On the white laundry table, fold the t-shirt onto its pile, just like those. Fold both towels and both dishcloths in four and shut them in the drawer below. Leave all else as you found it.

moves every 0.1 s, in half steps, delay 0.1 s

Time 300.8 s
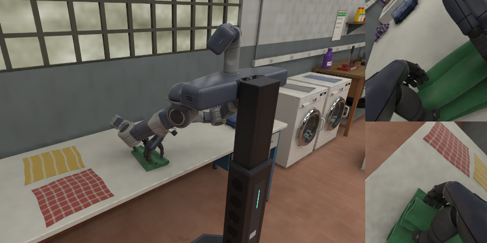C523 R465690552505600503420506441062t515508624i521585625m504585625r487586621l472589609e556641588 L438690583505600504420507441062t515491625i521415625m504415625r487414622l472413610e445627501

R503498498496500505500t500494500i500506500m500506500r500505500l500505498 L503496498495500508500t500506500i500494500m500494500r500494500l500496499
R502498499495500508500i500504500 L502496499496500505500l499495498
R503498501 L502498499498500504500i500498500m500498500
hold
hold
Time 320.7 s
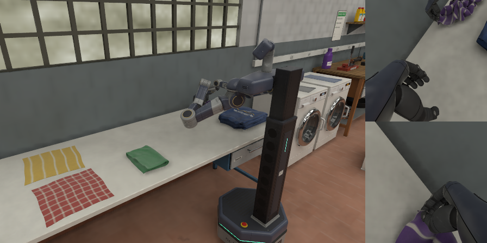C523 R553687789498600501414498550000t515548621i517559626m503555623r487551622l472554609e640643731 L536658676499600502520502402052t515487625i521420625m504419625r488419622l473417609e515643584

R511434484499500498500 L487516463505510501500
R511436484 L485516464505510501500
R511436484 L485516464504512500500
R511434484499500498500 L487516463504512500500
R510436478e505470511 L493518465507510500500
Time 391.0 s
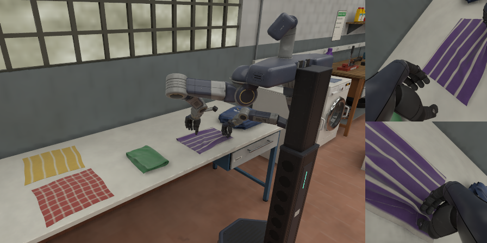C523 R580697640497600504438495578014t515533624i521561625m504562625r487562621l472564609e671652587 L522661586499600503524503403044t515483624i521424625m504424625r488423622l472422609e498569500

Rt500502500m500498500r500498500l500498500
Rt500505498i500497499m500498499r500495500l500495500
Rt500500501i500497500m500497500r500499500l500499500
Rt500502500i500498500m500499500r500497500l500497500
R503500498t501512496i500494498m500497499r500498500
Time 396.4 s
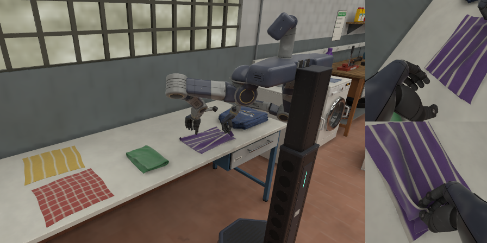C523 R584691640522593472408530527000t519548621i530555626m504551624r487549621l472551609e667642616 L522661586499600503524503403044t515483624i521424625m504424625r488423622l472422609e498569499

R498508501
R497508502
R497508502
R498508504
R498508504
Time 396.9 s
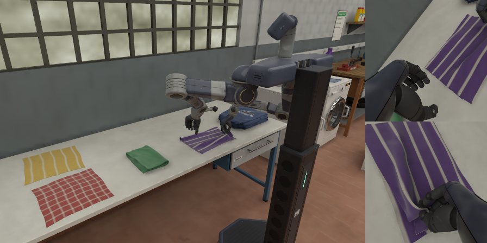C523 R583694641524593471408531524000t519548621i530555626m504551624r487549621l472551609e665642618 L522661586499600503524503403044t515483624i521424625m504424625r488423622l472422609e498569499

R498506504
hold
R502502499
hold
hold
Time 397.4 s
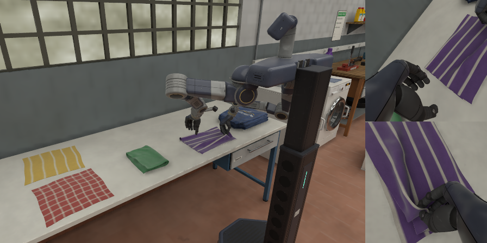C523 R582695642524593471408531524000t519548621i530554626m504551624r487549621l472551609e664642618 L522661586499600503524503403044t515483624i521424625m504424625r488423622l472422609e498569499

R503500498504504502500
R503500498508506505500t500519490i490485493m500495497r500501500l500501500
R505500497510508505500t498504498i491493497m500502500r500506500l500506500
R505500497509508504500t498490502i494500499m500506501r500508500l500508500e513508483
R505500497509506504500t498483503i498504499m501510502r500512500l500511500
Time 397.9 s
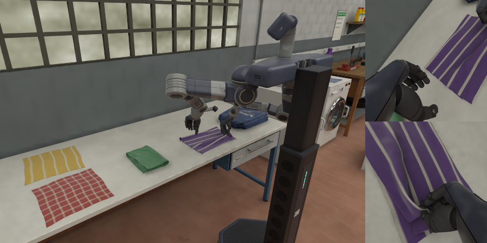C523 R583696642520595475408527529000t516548621i523557626m503552624r487550621l472552609e666644614 L522661586499600503524503403044t515483624i521424625m504424625r488423622l472422609e498569499

R505502497510508505500t498485504i498501499m501507502r500506500l500506500
R505502497513514506500t499487502i499507500m500508501r500507500l500507500
R505502497513518506500t500495500i500504500m500504500
R507502496513522506500t500496500i500505500m500505500r500506500l500506500
R507502496513522506500t500499500m500502500r500503500l500503500
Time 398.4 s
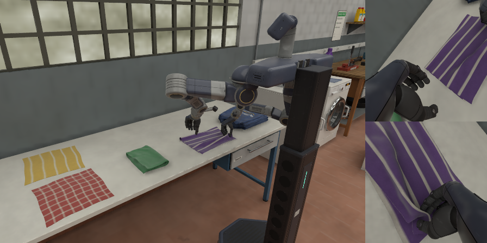C523 R583696642513598483411519542019t515529625i521563625m504564626r487563621l472565609e669648605 L522661586499600503524503403044t515483624i521424625m504424625r488423622l472422609e498569499

R507502496513522506500t500497500i500504500m500503500r500504500l500504500
R507504496513522506500e490518429
R507504496515522505500t500496500i500504500m500504500r500504500l500504500e486514427
R506502499515520505500e498506450
R503500498509514504500t500496500i500504500m500505500r500504500l500504500
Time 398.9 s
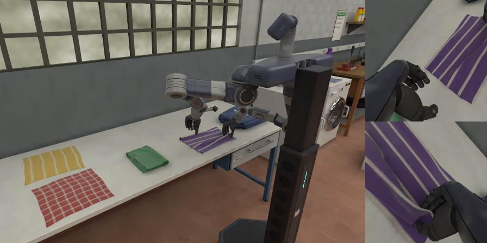C523 R584698641504600494422507562027t515526625i521568625m504568626r487568621l472570609e667653585 L522661586499600503524503403044t515483624i521424625m504424625r488423622l472422609e498569500

R505502497504508502500
R505502497501504502500t500495500i500504500m500504500r500504500l500504500
R504500500501504502500t500497500e513496511
R504500500t500495500i500504500m500505500r500504500l500504500e516494514
R503500498501502502500t500497500e514496512
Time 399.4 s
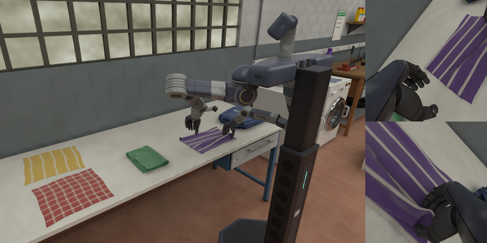C523 R585698641501600499427502569038t515520625i521573625m504573626r487574621l472576609e670652584 L522661586499600503524503403044t515483624i521424625m504424625r488423622l472422609e498569500

R503502498504504502500t501496500i500504500m500506500r500504500l500504500e514496512
R503502498504504502500m500505500e513496513
R503500498501504502500t500496500i500505500m500507500r500504500l500504500e510494513
R503500498501504502500t500496500m500506500e509494511
R503502498503504501500t500495500i500505500m499507499r500504500l501504500
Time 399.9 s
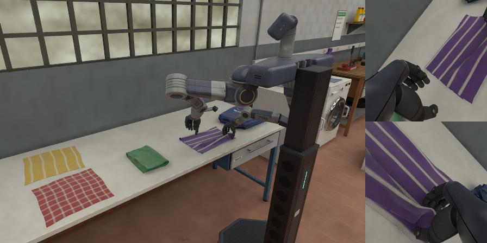C523 R585698641500600501430499571049t515516625i521579625m504580625r487579621l472581609e675651588 L522661586499600503524503403044t515483624i521424625m504424625r488423622l472422609e498569500

R504496500503502501500t500497500i500502500m500502500r500502500
R502474499501496502500t500497500m500499500l500501500
R498448501500488500500t500499500i500499500m500496501l500499500
R497434502500484500500t500505500i500498500m500501500r500497500l500496500
R497434502500484500500t500510499i500496500m500501500
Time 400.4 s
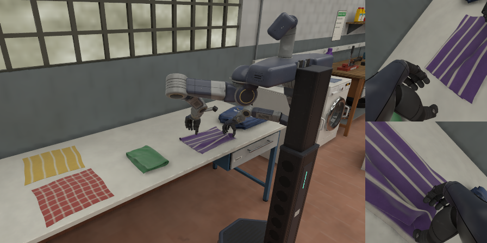C523 R585692641499600502428498569057t515511624i521582625m504584625r487582621l472584609e676650590 L522661586499600503524503403044t515483624i521424625m504424625r488423622l472422609e498569500

R498434501500486500500t500502500i500499500m500499500r500499500l500500499
R497438499500486500500t500497500m500496500l500502500
R499462498m500496500
R502488499
hold
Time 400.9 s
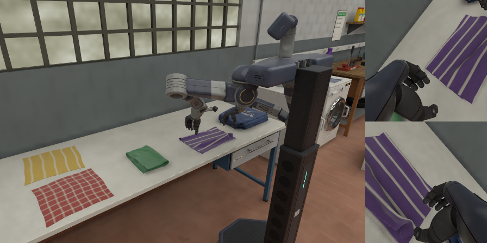C523 R584677642499600502420498560052t515514624i521580625m504581625r487580621l473583609e674649596 L522661586499600503524503403044t515483624i521424625m504424625r488423622l472422609e498569499

hold
R499516494500512500500t500503500i500499500r500498500l500497500
R494532490500522500500t501509500i500495500m500498500r500496500l500495500
R492538486501526502500t500502500i500499500m500499500
R493538485501528502500t501511498i500494499m500496499r500496500l500496500
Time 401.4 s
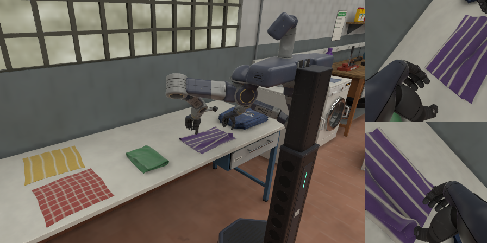C523 R583681641499600502427498568045t515518624i521578625m504580625r487578621l473580609e672651592 L522661586499600503524503403044t515483624i521424625m504424625r488423622l472422609e498569499

R494536487500528500500t500501500i500497500m500497500l500498500
R493534488500524500500i500497500m500495500l500498500
R496530493500514500500t500505500i500497500m500498500
R499524498t499499500i500499500m500498500
R500520500
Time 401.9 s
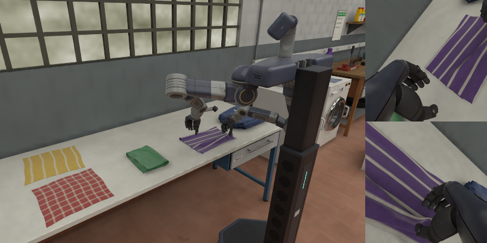C523 R581691638499600502442498581035t516523624i521573625m504575625r487575621l473576609e668653585 L522661586499600503524503403044t515483624i521424625m504424625r488423622l472422609e498569500

R501520502
R501520502
R501518502t500499500
R500514500
R499510503
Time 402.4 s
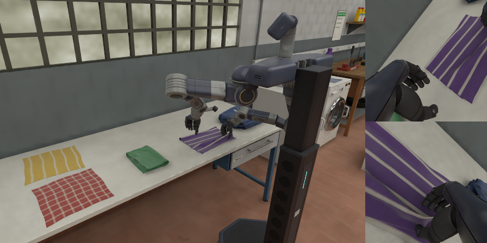C523 R580696639499600502442498581038t515520624i521573625m504574625r487575621l473576609e669653585 L522661586499600503524503403044t515483624i521424625m504424625r488423622l472422609e498569500

R499508503
R501508502
R501508502
R501508502
R500508500
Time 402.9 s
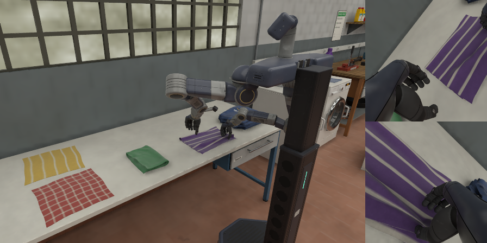C523 R579698639499600502442498581040t515519624i521573625m504574625r487575621l473576609e667653584 L522661586499600503524503403044t515483624i521424625m504424625r488423622l472422609e498569500

R501508502500502500500t501499500i500503500m500502500r500502500l500503500
Rt501499501
Rt502496501i500505500m500504500r500504500l500504500
R502508499
Rt502496500
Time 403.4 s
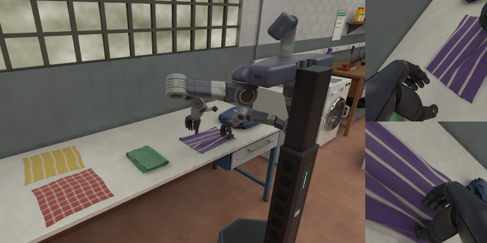C523 R579698640499600502442498582045t514517624i521577625m504577625r487578621l473580609e666653583 L522661586499600503524503403044t515483624i521424625m504424625r488423622l472422609e498569500

Rt502495500m500501500
Rt502492500i500503500m500503500r500503500l500503500
Rt502492501
Rt502491501i500502500
hold
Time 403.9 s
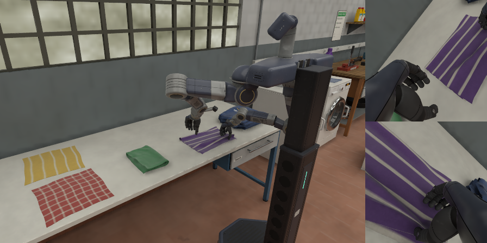C523 R579698640499600502442498582052t515514624i521581625m504581625r487582621l472584609e666653583 L522661586499600503524503403044t515483624i521424625m504424625r488423622l472422609e498569500

R503508498t502490500i500502500m500503500r500503500l500503500
hold
R503508498t501491500i500502500
hold
Rt500493500i500503500m500503500r500503500l500502500
Rt500494500
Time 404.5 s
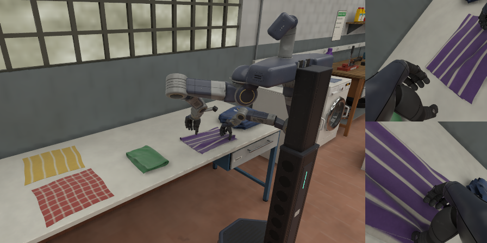C523 R579698639499600502442498582062t516507624i521583625m504584625r487584621l472587609e666653583 L522661586499600503524503403044t515483624i521424625m504424625r488423622l472422609e498569500

Rt500493500i500505500m500504500r500504500l501502500
Rl500502499
Rt500493499i500505500m500504500r500504500l500504498
Ri500503500
Rt500494499i500504500m500505500r500505500l499507498
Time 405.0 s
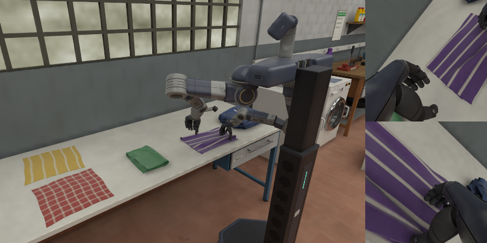C523 R579698639499600502442498582074t516500624i521589625m504589625r487589621l473588609e666653583 L522661586499600503524503403044t515483624i521424625m504424625r488423622l472422609e498569500

R503506498m500505500
Rt500496500
Rt500498500m500503500
Rt500497500i500503500m500505500r500503500l500504498
Rm501505500
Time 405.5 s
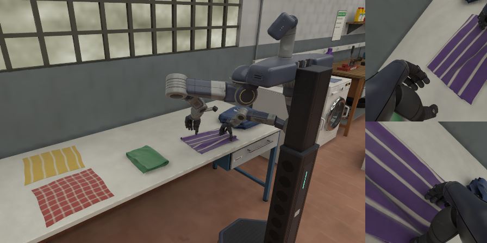C523 R579698639499600502442498582082t515496624i521593625m504594625r487594621l472593608e667653584 L522661586499600503524503403044t515483624i521424625m504424625r488423622l472422609e498569500

Rt500495500i500505500m501507500r501504500l500505498
Rl499505498
Rt500497500m500504500r500502500
hold
R502500499501498502500t500505501i500497500m500499500r500495500l500497501
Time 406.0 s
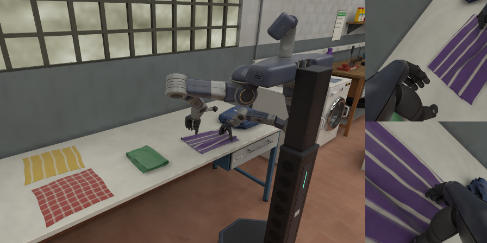C523 R579698639499600502442498582093t515492624i521599625m505601625r488599622l472598606e667653584 L522661586499600503524503403044t515483624i521424625m504424625r488423622l472422609e498569500

R502476499501488502500t500518503i499491502m500494501e509498506
R503448501503478501500t501531502i499485502m500490501e510498513
R503434501503474501500t502537499i499482501m500489500l500499501e507498515
R503432498500472500500t501523498i500488500r500498500l500499501
R503432498498472501500t499481497i501507498m499499499r500497500l500498501
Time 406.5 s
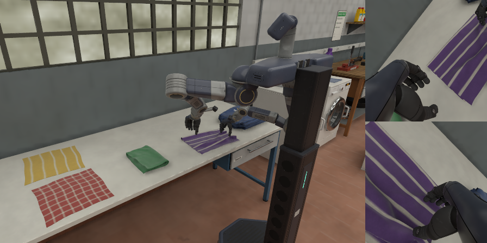C523 R579689639499600502432497573051t516521627i520583627m505592626r488594622l472595607e668653586 L522661586499600503524503403044t515483624i521424625m504424625r488423622l472422609e498569500

R502438499498474501500t499488499i501496498m499486500r500484500l500488503
R502462499500484500500t499485499i500503499m500494500r500492500l500492502
Rt500489499i500507499m500504500r500503500l500502499
R502498499i500511500l501505499
hold
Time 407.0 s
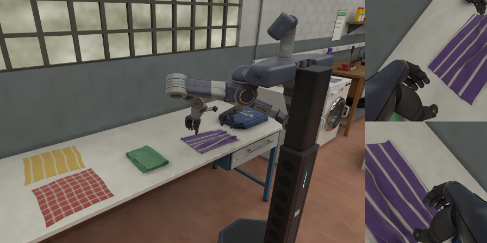C523 R580677639498600502420498559058t515511625i521584626m504584625r488585622l472587609e670651593 L522661586499600503524503403044t515483624i521424625m504424625r488423622l472422609e498569500

Rt500497500
R502498499500498500500t500501500i500498500m500498500r500499500 L503500498500502500500
R491486496500486500500m500498500l499500500 L514498492500516500500
R481476493500476500500 L520496488500526500500
R486480492500482500500 L516498492500518500500e502494496
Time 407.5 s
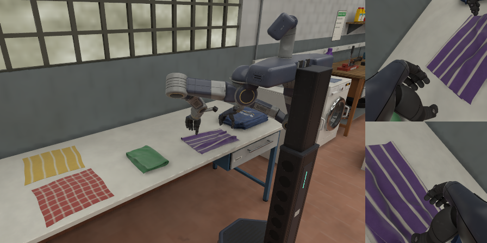C523 R578675639499600501417498556070t515504624i521589625m504589625r488590622l473591609e670650597 L523661585499600503519503402044t515483624i521424625m504424625r488423622l472422609e498568499

R496492498 Le499528479
R502498499501498502500 Le500550465
Le503554466
Le505556466
Le509562469
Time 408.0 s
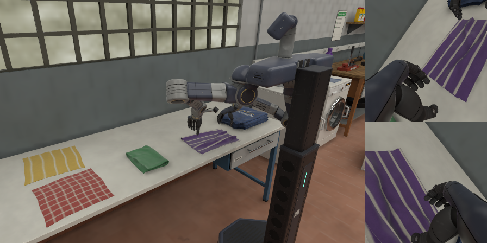C523 R576673638498600502413498549069t515505624i521589625m504589625r488590622l472591609e670649601 L525661584499600503511503401044t515483624i521424625m504424625r488423622l472422609e499575493

Le513566471
Le516568469
R496494498500494500500t500503500i500499500r500498500l500498501 L509498495500508500500e516550476
R484480493500480500500t500508500i500497500m500498500 L519498489500520500500e505502492
R478470490500470500500t500502500i500499500m500499500r500496500l501497501 L527496486500530500500e492456507
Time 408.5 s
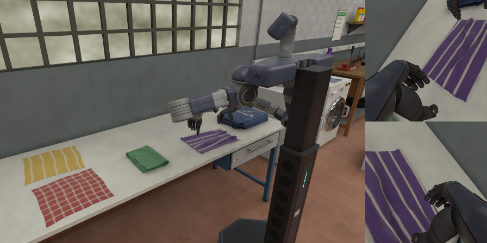C523 R576673638498600502412498547068t515505624i521588625m504589625r488589622l472591609e670648602 L525661584500600503509503400044t515483624i521424625m504424625r488423622l472422609e502591484

R475466490498466501500t500508500i500495500m500497500 L528496485498534501500e488438514
R473466491498466501500t500501500i500498500e494484536 L528496485498534501500e489436521
R473466491500466500500t500504500i500498500m500499500r500498500l500497500e483464560 L528496485499534498500e491436527
R466470486500466500500t500510500i500495500m500497500r500497500l500497500 L527496486499534498500e493444530
R454484481500470500500t499500500i500499500m500499500 L526498496500532500500e493462535
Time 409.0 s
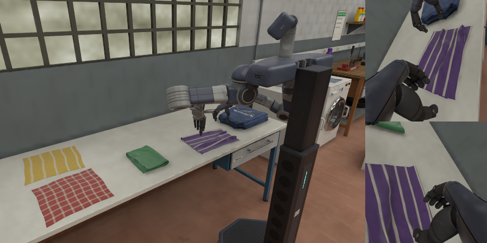C523 R568664635498600501402498517058t515512624i521584625m504586625r488585622l473587610e667640619 L532660580500600502478502402044t515483624i521424625m504424625r488423622l472422609e500576488

R446494477498472501500t500505500i500496500m500497500r500497500l500498499 L526500501500530500500e494490525
R443498476498472501500t500495500i500499500m500496500l499499499 L524500502500530500500e495514510
R442496474501470502500t500499500m500499500r500498500l500498500 L527498502500532500500e494526506
R442496474501470502500t500497500i500499500m500497500l500499500 L529498501502532499500e496532509
R443498476501472502500t500501500m500499500r500498500l500498500 L527500502502532499500
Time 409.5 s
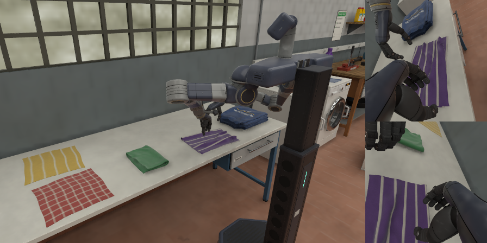C523 R553662630498600500401498488051t515515624i521580625m504582625r488581622l472583609e654632631 L539660580501600502450502413044t515483624i521424625m504424625r488423622l472422609e499574493

R443498476501472502500t500505500i500497500m500498500 L527500502500530500500
R442498474498470501500t500501500i500499500r500498500l500498500 L526498501500530500500
R442496477498472501500t500505500i500496500m500497500l500499500 L526498501500532500500
R443496476501472502500t500499500i500498500r500498500l500498500 L527500502500532500500
R443496476501470502500t500502500m500499500 L527500502500530500500
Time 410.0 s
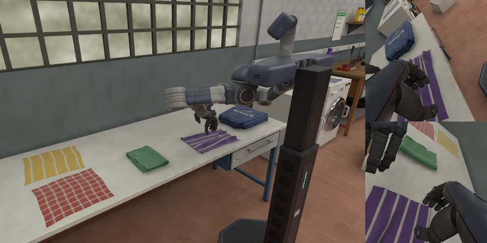C523 R536661623499600499408498461046t515518624i521578626m504580625r488579622l473580609e636624635 L546660581502600502426503432044t515483624i521424625m504424625r488423622l472422609e498582497

R454496479498476501500t500498500m500498500 L522498501500524500500e496508528
R479498489t500499500 Le498500515
R499498498501498502500 L504498500
hold
hold
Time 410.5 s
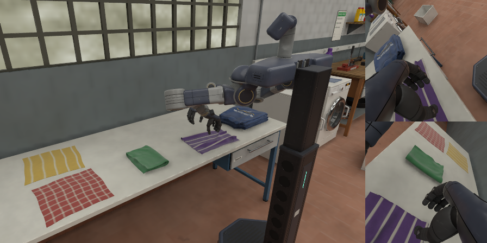C523 R526661619498600499416498446044t515517624i521576626m504577625r488577622l473579609e624619634 L550660581502600502416503446044t515483624i521424625m504424625r488423622l472422609e497584502

hold
hold
L503500501
hold
L503500501
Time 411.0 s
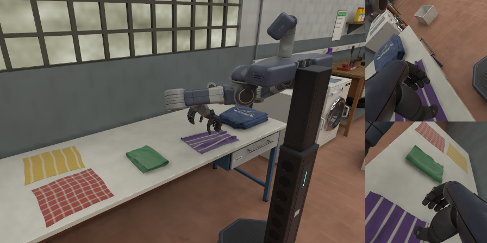C523 R527661619498600499416498446044t515517624i521576626m504577625r488577622l473579609e625620634 L550660581502600502416503445044t515483624i521424625m504424625r488423622l472422609e497585502

hold
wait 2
B507502500
B518504500
R498502501 B530507500
B537509500
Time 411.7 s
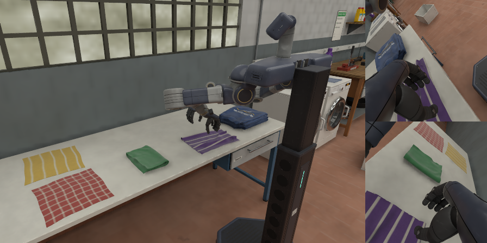C523 R524660622498600499416497446044t515517624i521576626m504577625r488577622l473579609e622620636 L547660584502600502416503445044t515483624i521424625m504424625r488423622l472422609e494585504

B538509501
L500500500 B532507501
B522505500
hold
hold
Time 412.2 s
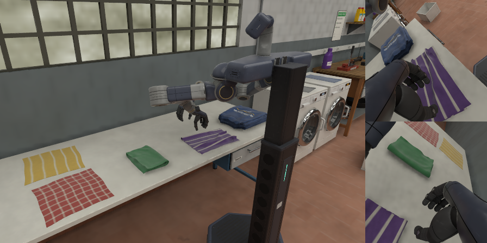C523 R508661633498600498416498446044t515517624i521576626m504577625r488577622l473579609e607620647 L531661596503600501416503445044t515483624i521424625m504424625r488423622l472422609e480585515

hold
hold
hold
hold
hold
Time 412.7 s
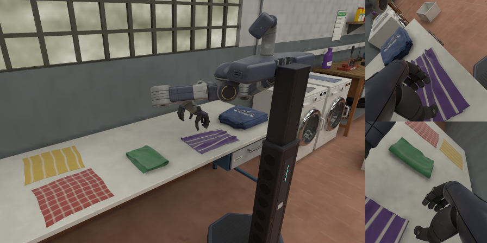C523 R509661632498600499416498446044t515517624i521576626m504577625r488577622l473579609e607620647 L533660595502600501416503445044t515483624i521424625m504424625r488423622l472422609e480585515

hold
hold
hold
hold
R500510500e497510499 L501510502e499514503
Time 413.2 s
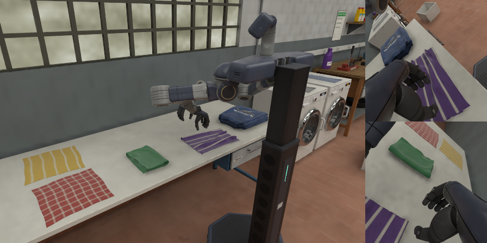C523 R510661632498600499416498446044t515517624i521576626m504577625r488577622l473579609e607620647 L533660595502600502416503445044t515483624i521424625m504424625r488423622l472422609e480585515

R502526499e497526499 L503526501e499530503
R502540499e499540498 L503540498e499542503
R503548501e499544498 L502550499e499548503
R504550500e499544498 L502550499e499550503
R503542498e499542498 L503542501e499546503
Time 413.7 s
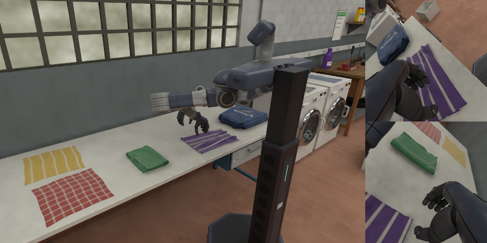C523 R509671632498600499416498446044t515517624i521576626m504577625r488577622l473579609e607628647 L533670595502600501416503445044t515483624i521424625m504424625r488423622l472422609e480593515

R502536499e497540499 L503538501e501542502
R502526499e497536502 L503528498e500534500
R503512501e498520504 L503512498
hold
hold
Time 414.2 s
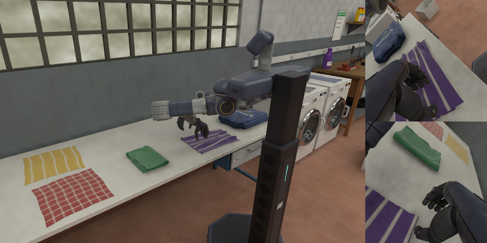C523 R509678633498600499416498446044t515517624i521576626m504577625r488577622l473579609e607638647 L533678595502600502416503445044t515483624i521424625m504424625r488423622l472422609e480602515

hold
hold
R508520498 L505522501
R512540497 L511542503
R515546498 L514548503500502500500
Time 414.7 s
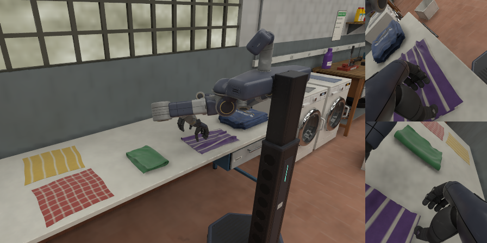C523 R510682632498600499416498446044t515517624i521576626m504577625r488577622l473579609e608638647 L533681595502600501416503445044t515483624i521424625m504424625r488423622l472422609e480604516

R516546500 L512548504e502528522
R516546500 L515548505e502526522
R513544499 L512544504e504528518
R508532498 L508532502
R503518498 L504520500
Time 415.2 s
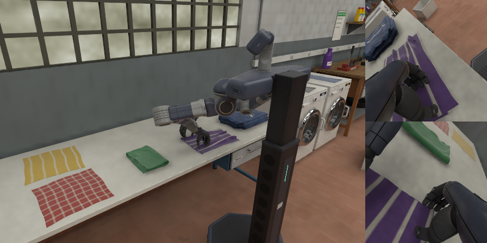C523 R513694632498600499416498446044t515517624i521576626m504577625r488577622l473579609e612644644 L536694596502600501416503446044t515483624i521424625m504424625r488423622l472422609e481612521

R503514498 L502514499
R502512499 L502512499
R502512499 L502512499
R503512501 L502512499
hold
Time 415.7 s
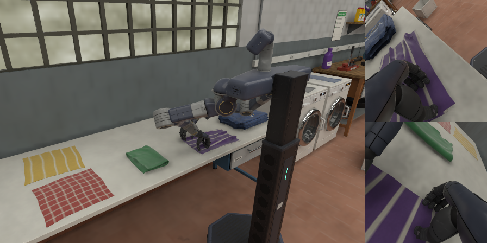C523 R513698632498600499416498446044t515517624i521576626m504576625r488577622l473579609e612646642 L536698596502600502416503446044t515483624i521424625m504424625r488423622l472422609e481615521

Ri500499500r500497500l500497500 Lt500499500r500503500l500502500
R503506501t500506499i500496499m500498499r500493500l500494500 L503506501t501494500i500503500m500502500r500506500l500506500
R505506501t501513498i500493499m500496499 Lt502487498i500506499m500504499
R507506503t502522495i500489498m500494499 L505506501t502477495i500511498m500506498
R507504503t503529491i500485496m500491498r500498500l500497500 L507504503t503469491i500516497m500509498r500503500l500502500
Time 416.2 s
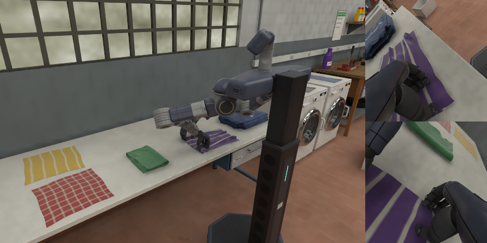C523 R514698632498600499416498446033t515525623i521571625m504574624r488571622l472573609e612646642 L536698596502600501416502446034t515476623i521428625m504427625r488429622l472427609e481615522

R508502502t502523493i499486497m500492499r500497500l500496500 L505502501i500513497m500508499r500504500l500503500
R507502500t501511497m500493499r500495500l500495500 L505500501t501488496i500509498m500507499r500505500l500505500
R507500500t500502501i500496500m500495500r500494500l500494500 L505500501t500499501i500505499m500505500r500506500l500507500
Rt499498502i500496500r500494500l500494500 L505502501t499503503i500503500r500505500
R505502501t499495503i500498501m500498501r500495500l500495500 L505502501t499505503r500505500l501505500
